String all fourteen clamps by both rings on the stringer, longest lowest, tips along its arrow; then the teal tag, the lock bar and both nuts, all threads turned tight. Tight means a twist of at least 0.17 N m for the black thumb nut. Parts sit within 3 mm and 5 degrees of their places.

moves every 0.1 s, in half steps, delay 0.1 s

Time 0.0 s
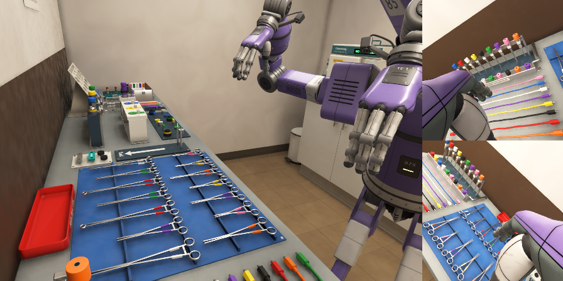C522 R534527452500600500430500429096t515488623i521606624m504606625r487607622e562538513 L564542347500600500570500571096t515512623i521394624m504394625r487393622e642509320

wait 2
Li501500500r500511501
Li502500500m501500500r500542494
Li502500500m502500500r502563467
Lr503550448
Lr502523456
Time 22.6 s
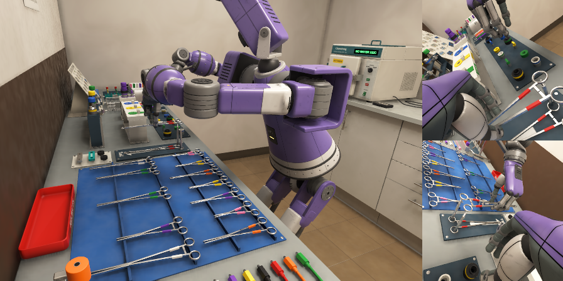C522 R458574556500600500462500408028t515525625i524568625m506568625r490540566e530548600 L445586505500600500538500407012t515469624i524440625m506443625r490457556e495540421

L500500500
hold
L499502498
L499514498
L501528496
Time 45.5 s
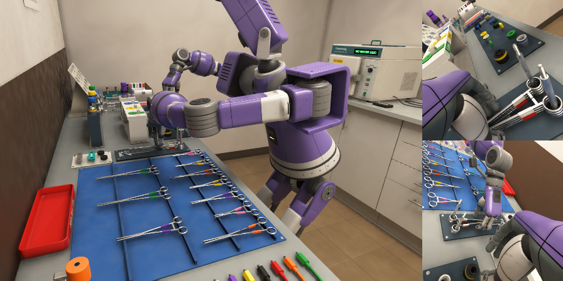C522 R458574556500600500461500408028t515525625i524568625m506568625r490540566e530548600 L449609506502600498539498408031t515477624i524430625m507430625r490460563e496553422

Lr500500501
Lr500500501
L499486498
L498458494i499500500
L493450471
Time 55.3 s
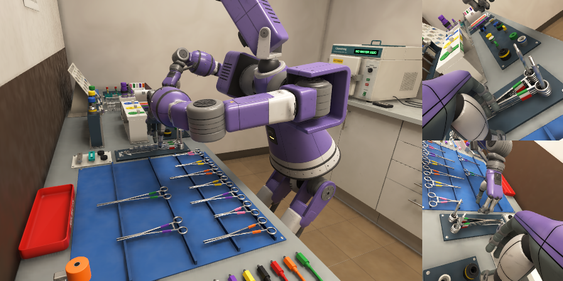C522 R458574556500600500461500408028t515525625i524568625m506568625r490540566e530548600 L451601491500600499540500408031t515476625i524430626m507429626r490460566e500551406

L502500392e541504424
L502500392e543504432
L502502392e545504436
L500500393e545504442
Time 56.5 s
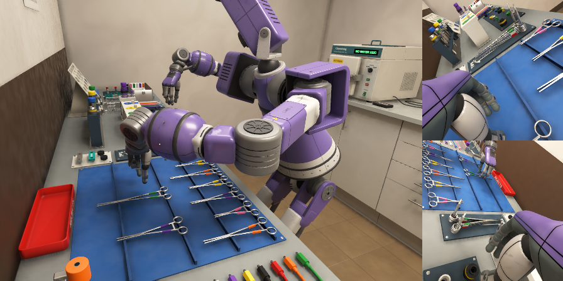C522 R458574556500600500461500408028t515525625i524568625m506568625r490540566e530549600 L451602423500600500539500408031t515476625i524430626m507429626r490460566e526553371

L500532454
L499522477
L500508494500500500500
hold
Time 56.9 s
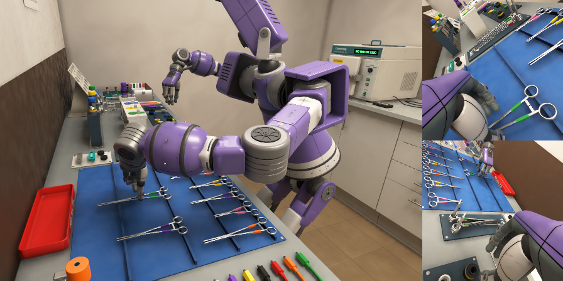C522 R458574556500600500461500408028t515525625i524568625m506568625r490540566e530549600 L452607412500600500539500408031t515476625i524430626m507429626r490460566e529555370

hold
L500516500t500497500i500504500m500504500
L498528501t500494500i500506500m500506500
L499524503i500506500m500506500
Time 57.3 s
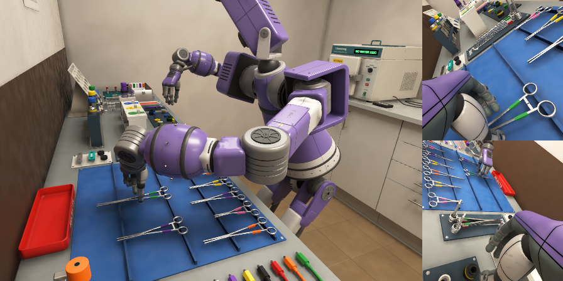C522 R458574556500600500461500408028t515525625i524568625m506568625r490540566e530548600 L452609412500600500539500408027t515475625i524432626m507432626r490460566e529556370

Lt500495500i500506500m500506500
Lt500495500i500506500m500506500
Lt500495500i500507500m500506500
Lt500500499i500501499m500507499
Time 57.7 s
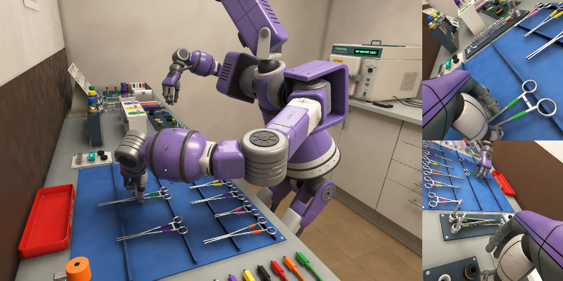C522 R458574556500600500461500408028t515525625i524568625m506568625r490540566e530549600 L451611413500600500539500408015t515469625i524439626m507439626r490460566e529558371

Lt500496499i499504499m500502499
Lt501490497i499505498m499503498r500500499
Lt501485496i499507498m499503497r500500497
Lm499504498
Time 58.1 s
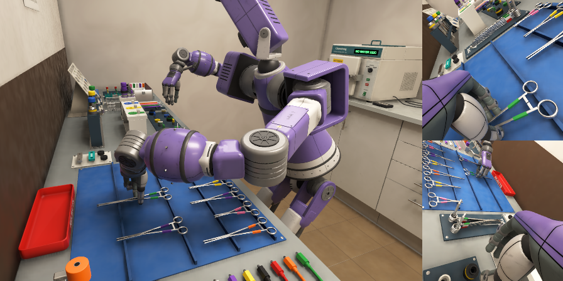C522 R458574556500600500461500408028t515525625i524568625m506568625r490540566e530549600 L451611413500600500539500408014t515470625i524440626m506441626r490460566e529557371

Lm500505498r500500497
Lt502488497r500500497
hold
L500494500r500500497
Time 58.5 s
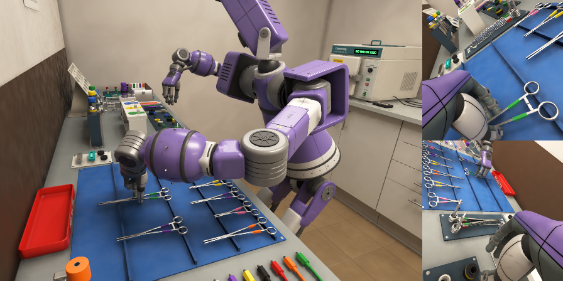C522 R458574556500600500461500408028t515525625i524568625m506568625r490540566e530549600 L451611412500600500539500408013t514469624i524440626m506441625r490460561e529558371

L499470504
L499444517r500499497
L499440551e488468502
L501452582500498500500e476472512
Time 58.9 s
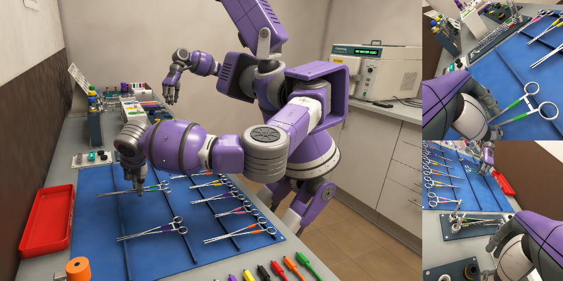C522 R458574556500600500461500408028t515525625i524568625m506568625r490540566e530549600 L451604415500600500539500408013t514469625i524440626m507441625r490459558e528555370

L500464601r500499498e469480520
L498468608500498500500e464482526
L498470608500496500500e460482532
L501470609e457482537
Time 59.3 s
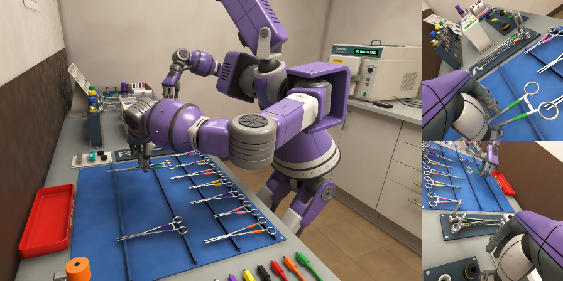C522 R458574556500600500461500408028t515525625i524568625m506568625r490540566e530548600 L451596436500600500540500409013t515469625i524440626m507441625r490458556e522550374

L500472607503498501500e454480542
L499470609503498501500
L498470608
L499470609500498500500
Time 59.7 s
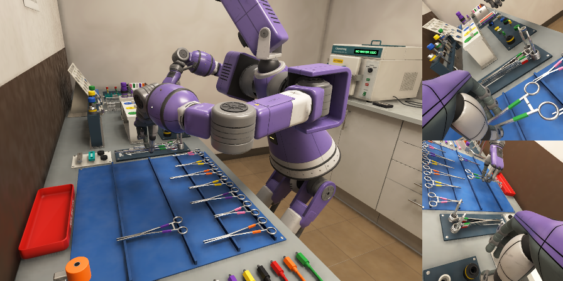C522 R458574556500600500461500408028t515525625i524568625m506568625r490540566e530548600 L451590459500600500542500409013t515469625i524440626m507441625r490458556e513546382

L500472607500496500500
L499472609e457472570
L499476609503498501500e459472576
L500480611503498501500
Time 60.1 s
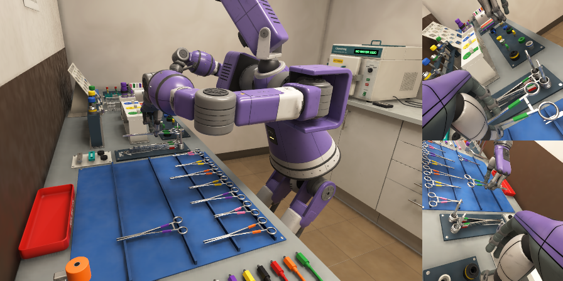C522 R458574556500600500461500408028t515525625i524568625m506568625r490540566e530548600 L451584481500600500544500410013t515469625i524440626m507441625r490458556e503541396

L500490611
L500500605
L499516578
L500526546t503488497r500499500
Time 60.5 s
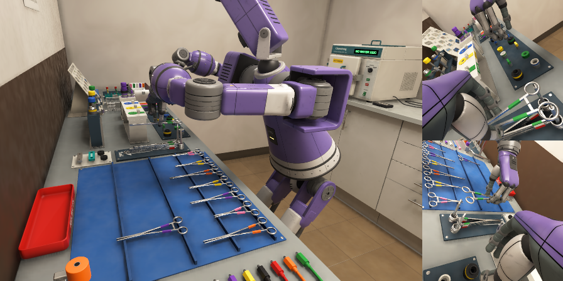C522 R458574556500600500461500408028t515525625i524568625m506568625r490540566e530549600 L451583504500600501545501411013t515469625i524440626m507441625r490458556e496538414

L500520519
L499506504
hold
hold
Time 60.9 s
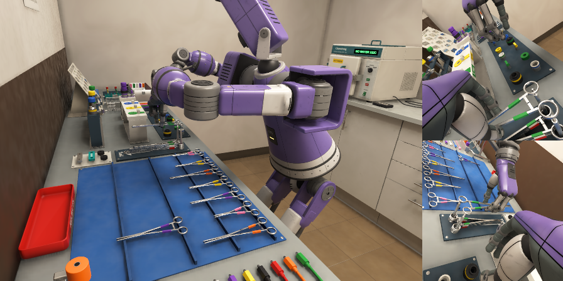C522 R458574556500600500462500408028t515525625i524568625m506568625r490540566e530549600 L451586508500600501545501411013t515469625i524440626m507441625r490457556e495540419

L501512497
L503526495e501506496
L501536496
L499536498
L500524500
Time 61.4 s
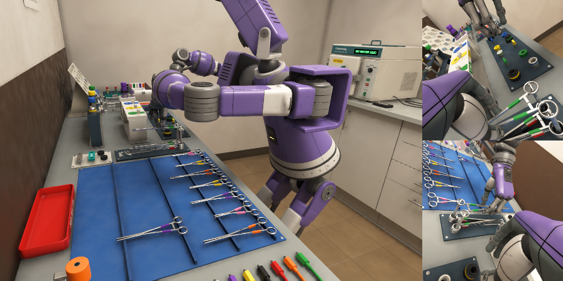C522 R458574556500600500461500408028t515525625i524568625m506568625r490540566e530548600 L451590507499600501545501411013t515469625i524440626m507441625r490457556e495542419

hold
L500500500
hold
L500504500
L500528500499502498500
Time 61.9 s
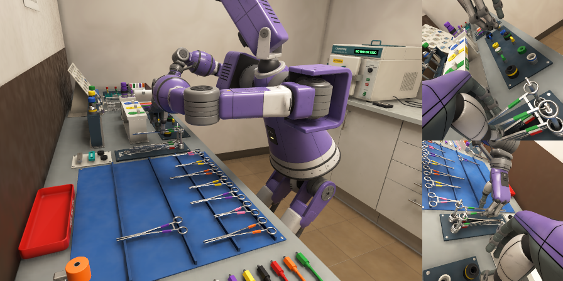C522 R458574556500600500461500408028t515525625i524568625m506568625r490540566e530548600 L451594507499600501545501411013t515469625i524440626m507441625r490457556e495544419

L499554503501504496500
L497562503501506496500
L499554503501506497500
L500532500
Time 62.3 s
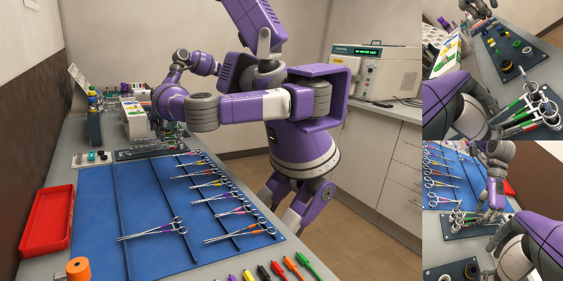C522 R458574556500600500461500408028t515525625i524568625m506568625r490540566e530548600 L451602507502600501543500409013t516469625i524440626m507441625r490457556e496550420

L500510500
hold
hold
Lt501491498i499505499m500503499
L500500500t500497499i500502499m500501499
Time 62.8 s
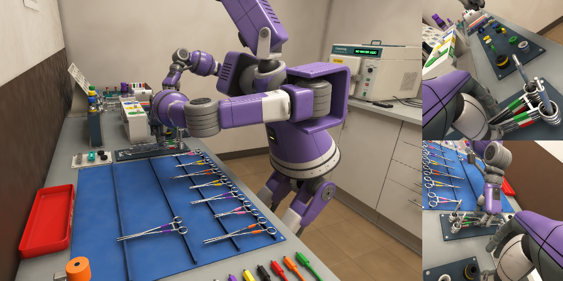C522 R458574556500600500461500408028t515525625i524568625m506568625r490540566e530548600 L451606508502600502541501409013t516469625i524440626m507441625r490457556e496553421

Lt500501500i500499500m500499500
Lt500501500i500499500m500499500
Lt500502500i500498500m500498500
Lt500502500i500498500m500497500
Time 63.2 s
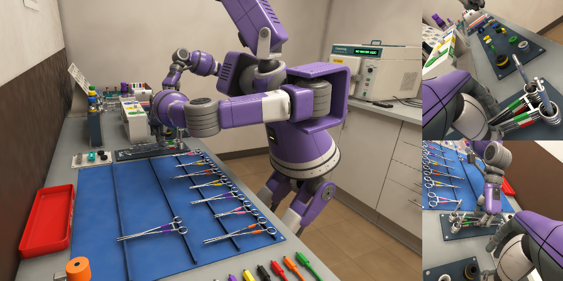C522 R458574556500600500461500408028t515525625i524568625m506568625r490540566e530548600 L451607508502600502541501409016t515471625i525439626m507440626r490457556e496553421

Lt500505500i500493500m500493500r500501502
Lt500506500i499492500m500491500r500501505
Lt500504500r500503506
Lr500502506
